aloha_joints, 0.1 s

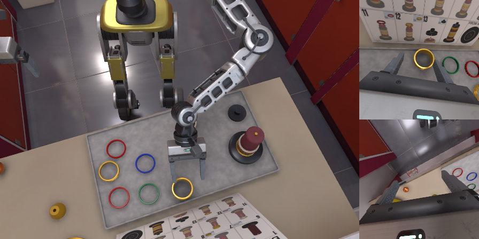R joints -14 131 21 116 -53 75 -146, 360 -299 1091, 0 0 -100, 0 100 0, 110. L joints 76 36 -94 88 35 -58 -106, 626 180 896, 70 5 -71, 7 -100 0, 76. Torso joints 417. Base. Camera 794 137 1738, -39 2 -92, 4 100 1
[1.330, 0.631, -1.634, 1.528, 0.614, -1.017, -1.847, 0.69, -0.246, 2.287, 0.361, 2.022, -0.921, 1.318, -2.553, 1.00, 0.417, 0.000, 0.000, 0.000]

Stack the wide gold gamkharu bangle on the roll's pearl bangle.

[1.314, 0.528, -1.632, 1.376, 0.619, -0.974, -1.870, 0.69, -0.245, 2.287, 0.361, 2.022, -0.920, 1.318, -2.552, 1.00, 0.417, 0.000, 0.000, 0.000]
